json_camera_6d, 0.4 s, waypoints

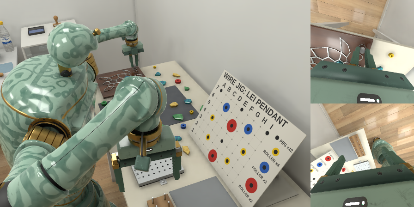R -13 163 649, 6 82 57, -97 18 -15, 110. L -118 -223 1704, 7 82 56, 94 -25 25, 17. Base. Camera 812, -5 -83 -56
{"right": {"position": [-0.013, 0.163, 0.649], "rotation": [0.227, 0.542, -0.809, -0.972, 0.176, -0.155], "gripper": 0.110}, "left": {"position": [-0.118, -0.223, 1.704], "rotation": [-0.346, -0.512, 0.786, 0.936, -0.248, 0.250], "gripper": 0.017}, "base": [0.000, 0.000, 0.000]}

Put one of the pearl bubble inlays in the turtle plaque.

{"right": {"position": [-0.013, 0.163, 0.649], "rotation": [0.227, 0.542, -0.809, -0.972, 0.176, -0.155], "gripper": 0.110}, "left": {"position": [-0.117, -0.212, 1.711], "rotation": [-0.346, -0.511, 0.787, 0.936, -0.249, 0.250], "gripper": 0.009}, "base": [0.000, 0.000, 0.000]}
